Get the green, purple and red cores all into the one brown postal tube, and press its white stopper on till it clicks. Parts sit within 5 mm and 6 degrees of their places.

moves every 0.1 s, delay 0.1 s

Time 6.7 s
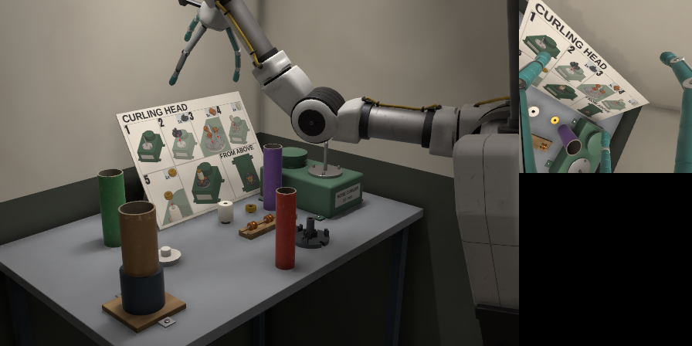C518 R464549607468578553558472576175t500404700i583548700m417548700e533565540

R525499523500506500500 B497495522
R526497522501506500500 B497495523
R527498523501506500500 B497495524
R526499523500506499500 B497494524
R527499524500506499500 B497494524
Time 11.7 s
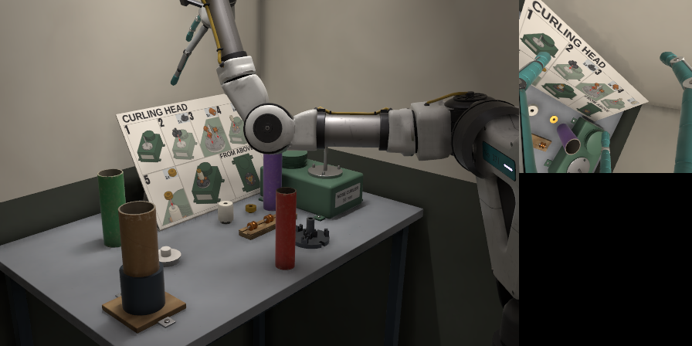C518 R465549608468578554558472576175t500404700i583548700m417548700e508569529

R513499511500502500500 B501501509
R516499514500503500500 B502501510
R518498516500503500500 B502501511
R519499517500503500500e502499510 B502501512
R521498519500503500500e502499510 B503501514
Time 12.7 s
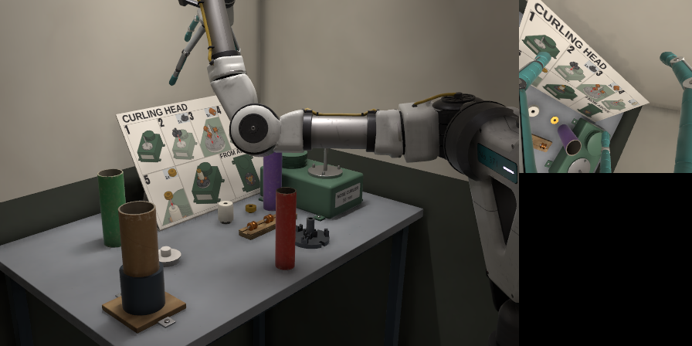C518 R464549607468578553558472576175t500404700i583548700m417548700e501569525

R530499527500505500500e503500518 B504502519
R532498529500505500500e503499519 B504502520
R533498530500505500500e503498520 B504502521
R533498531500506500500 B504502522
R534498532501506500500 B504502522
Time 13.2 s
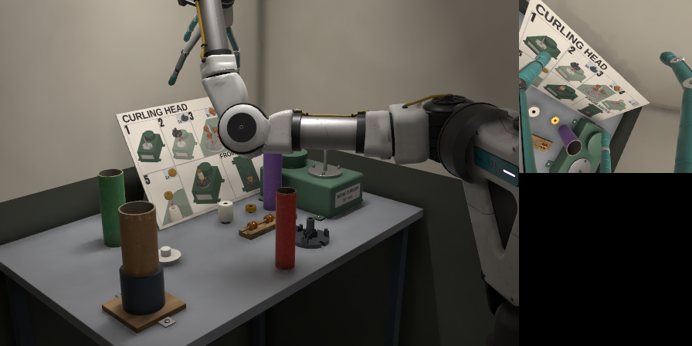C518 R464549607468578553558472576175t500404700i583548700m417548700e495568523

R536498533501506500500 B504502522
R537499534500506500500 B504503523
R537499534500506500500 B505503524
R537498534500506500500 B505503524
R537498535500506500500 B505502525
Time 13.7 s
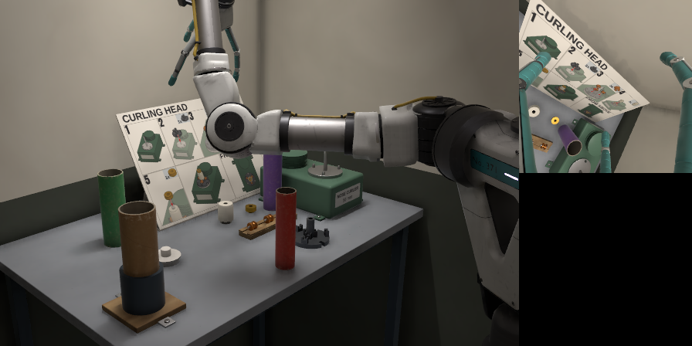C518 R463549607468578553558472576175t500404700i583548700m417548700e490568520

R539498537500507500500 B505502525
R539498537500507500500 B505502525
R539499537501507500500 B505503525
R540498537501507500500 B505503525
R540498537501507500500 B505503525
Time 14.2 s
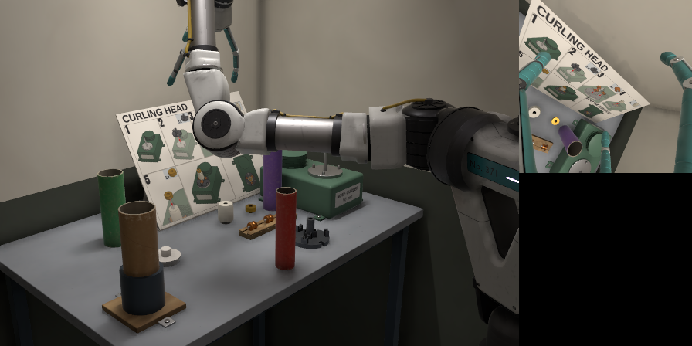C518 R463549607468578554558472576175t500404700i583548700m417548700e484566518

R540498537500507500500 B505503525
R540498537500506500500 B505503525
R540498537500506500500 B505502525
R539498536500506500500 B504502525
R538499536500507500500 B504503524
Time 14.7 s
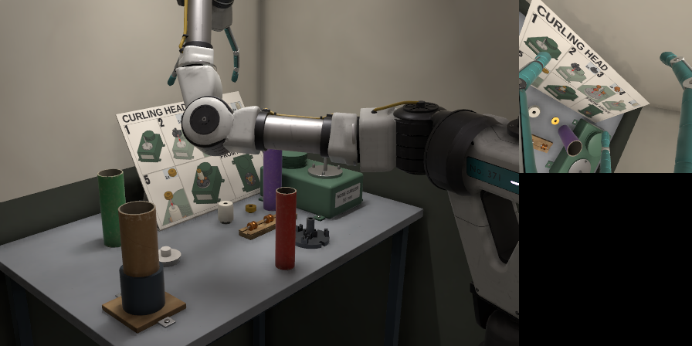C518 R463549607468578553558472576175t500404700i583548700m417548700e480564516

R538499536500507500500e509500531 B505503524
R538498535501506500500 B505503524
R536498534501506500500 B505502523
R536498534500506500500 B504502522
R535498533500506500500 B504502522
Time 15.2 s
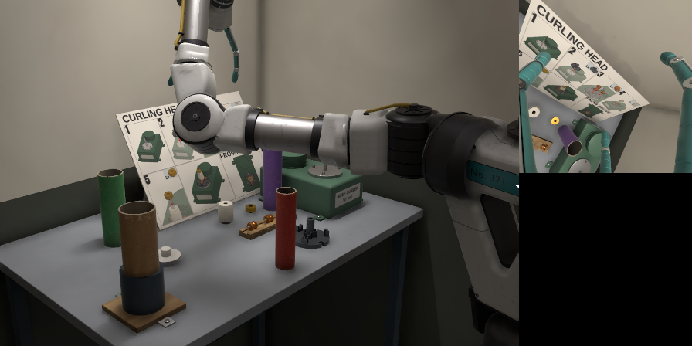C518 R463549607468578554558471576175t500404700i583548700m417548700e476562514

R534499532500506500500 B504502522
R533498531500505500500 B504502521
R532499530500505500500 B504502520
R531498529500505500500 B504502519
R530498527501505500500 B504502518
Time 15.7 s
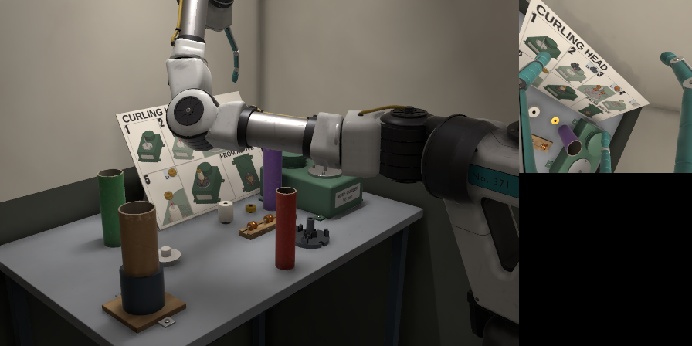C518 R463549607468578553558472576175t500404700i583548700m417548700e474560512

R528498526501505500500 B503502517
R527498525500504500500 B503502516
R526499524500504500500 B503502515
R524499522500504500500 B503501514
R521499520500504500500 B503501514
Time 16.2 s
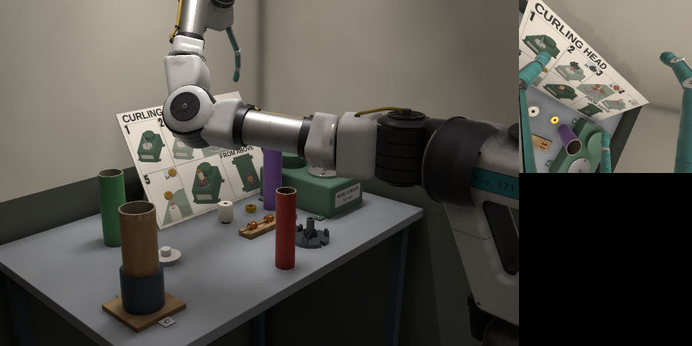C518 R464549607468578554558471576175t500404700i583548700m417548700e473558511

R520498519500503500500 B502501513
R518498517500503500500 B502501511
R518498516 B502501510
R515499513500503500500 B502501508
R514499511 B501501507
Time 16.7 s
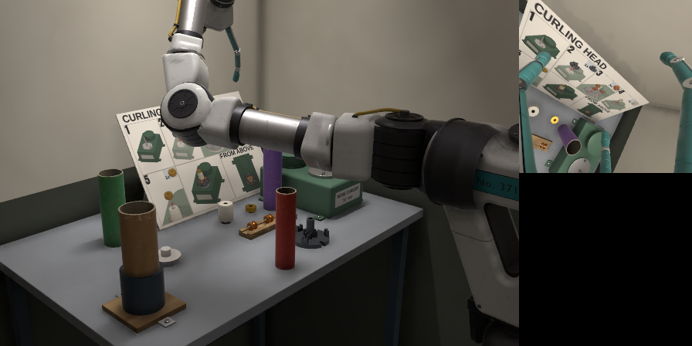C518 R464549608468578553558472576175t500404700i583548700m417548700e472557510

R512498510 B501501506
R510498508501501500500 B501501505
R508498506 B501500504
R506499504500501500500
R505499503 B500500501
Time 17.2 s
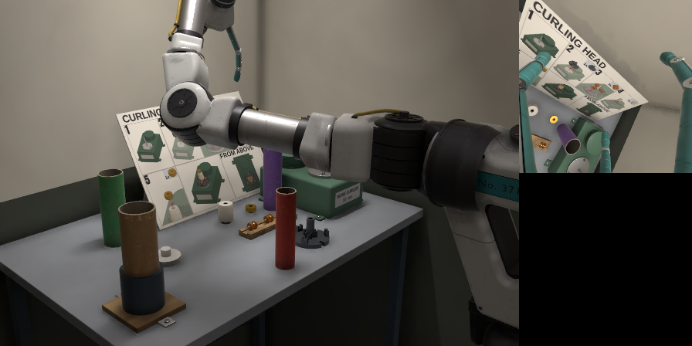C518 R465549608469578554558471576175t500404700i583548700m417548700e472557510

R503499502
hold
hold
hold
R494502490497499501500t500501500i499500500m501500500e496491488
R485506479493498502500t500507500i494497500m506497500e492482474
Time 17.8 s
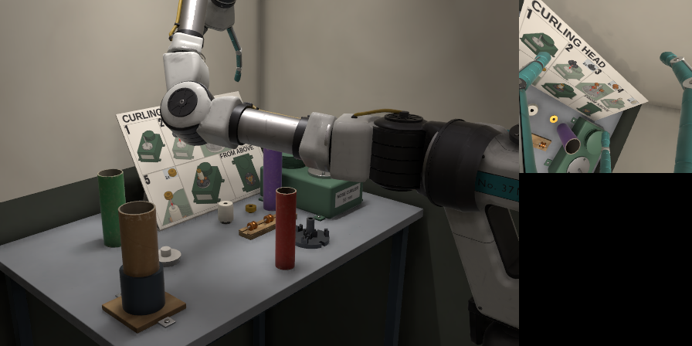C518 R465549608469579554559471576175t500404700i583548700m417548700e472556509

R475510467489497503500t500512500i490494500m510494500e490471461
R469512459486497503500t500511500i491494500m510494500e491464453
R466513456485497503500t500511500i491494500m509494500
R465514454484496504500t500511500i491495500m509494500e500456450
R465515454484496504500t500511500i491495500m509495500e505451453
